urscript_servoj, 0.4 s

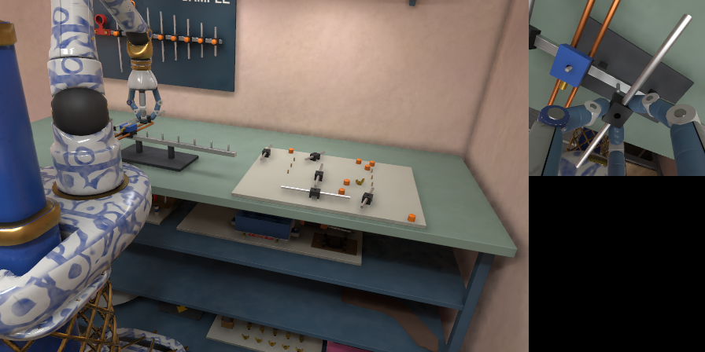R joints -37 21 -29 112 13 51 96, 459 94 147, -1 0 -100, -7 -100 0, 25, tips 0 -18 146, 20 11 146, -18 10 147. Torso joints 532. Base. Camera -607 -553 500, 89 20 -41, 25 -97 6
servoj([-0.6534, 0.3614, -0.5042, 1.9488, 0.2199, 0.8954, 1.6762])
rq_move(210)
set_thumb([0.000, -0.018, 0.146])
set_index([0.020, 0.011, 0.146])
set_middle([-0.018, 0.010, 0.147])
set_torso([0.532])
set_base([0.000, 0.000, 0.0000])

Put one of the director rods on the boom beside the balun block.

servoj([-0.6466, 0.3681, -0.5016, 1.9509, 0.2271, 0.8879, 1.6664])
rq_move(237)
set_thumb([0.000, -0.007, 0.141])
set_index([0.002, 0.004, 0.138])
set_middle([0.001, 0.003, 0.138])
